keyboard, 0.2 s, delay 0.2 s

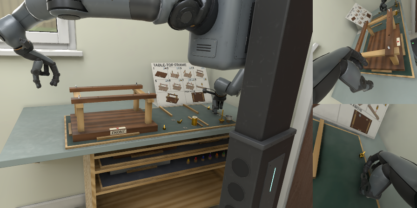R 370 423 1244, 0 100 0, 27 0 96, 6, tips 17 29 108, 25 60 109, 6 44 69, -13 40 61. L -424 193 849, 0 100 -1, -53 -1 -85, 45, tips 16 -16 124, 26 -77 125, 6 -77 124, -13 -41 66. Base. Camera 432, 1 29 96, 100 -4 0

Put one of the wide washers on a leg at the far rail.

R> r9 x6 middle 0 0 -1
